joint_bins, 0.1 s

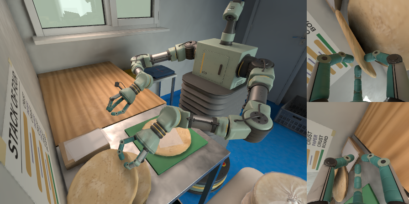R joints 72 38 -82 109 41 -87 -75, 670 -170 98, 88 -1 -47, -47 0 -88, 21, tips 0 -19 147, 16 9 146, -16 9 146. L joints 76 28 -81 82 43 -66 85, 769 148 102, 87 -4 -50, -50 3 -87, 26, tips 0 25 133, 17 -10 133, -17 -10 132. Torso joints 296. Base. Camera 903 468 583, -52 -65 -55, -79 61 3

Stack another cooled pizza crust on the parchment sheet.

128 128 128 128 128 128 128 39 128 128 128 128 128 128 128 128 128 129 128 128 128 129 127 128 37 128 124 128 126 129 128 129 128 128 128 128 128 128
